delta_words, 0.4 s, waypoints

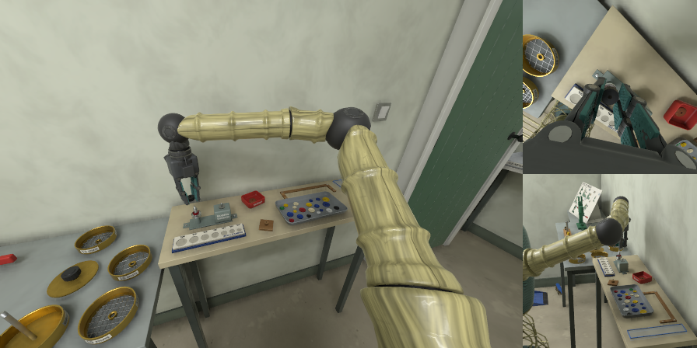R -249 344 506, -1 100 1, 76 0 65, 25. Camera 464, 0 46 89, 100 0 0

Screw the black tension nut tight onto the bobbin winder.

R right 13 down 9 near 9 ccw 21 close 10
